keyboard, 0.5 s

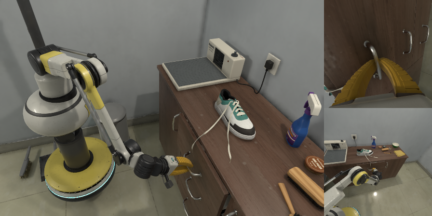R 134 859 595, 75 54 38, -52 84 -16, 5. Camera 936, 0 65 76, 100 -1 0

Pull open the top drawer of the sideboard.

> a105 s33 x5
